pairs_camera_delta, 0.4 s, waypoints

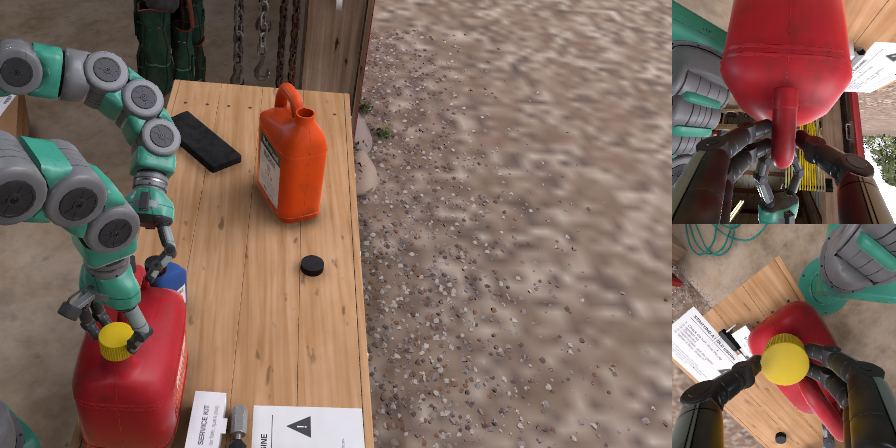R -326 166 1075, -11 75 65, -86 -40 31, 41, tips 0 -29 145, 12 29 146, -12 28 146. L -334 83 1227, -3 94 -33, 99 7 8, 20, tips 0 19 145, 12 -19 146, -12 -18 146. Camera 1990, 11 -75 -65

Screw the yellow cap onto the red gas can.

R: position x=+0 y=+5 z=+4 rotation rx=+0.1 ry=+0.1 rz=+0.0 grip=-14 thumb thumb_x=+0 thumb_y=+23 thumb_z=-8 index index_x=+0 index_y=-19 index_z=-5 middle middle_x=+0 middle_y=-18 middle_z=-5 | L: position x=+0 y=+0 z=+0 grip=-15 thumb thumb_x=+0 thumb_y=-13 thumb_z=-5 index index_x=+0 index_y=+11 index_z=-3 middle middle_x=+0 middle_y=+11 middle_z=-4
